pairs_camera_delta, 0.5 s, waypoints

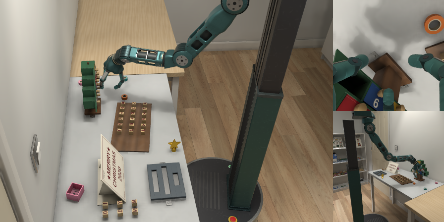R -296 -137 1894, -37 74 57, 44 68 -60, 69, tips 0 -43 153, 37 21 153, -36 21 152. Base. Camera 1228, 4 -76 -64

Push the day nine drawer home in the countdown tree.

position x=+25 y=-7 z=+7 rotation rx=-0.4 ry=+0.8 rz=+1.4 grip=-9 thumb thumb_x=+0 thumb_y=+5 thumb_z=+0 index index_x=-5 index_y=-3 index_z=+0 middle middle_x=+4 middle_y=-2 middle_z=+0 | base forward=+0 left=+0 turn_left=+0.0
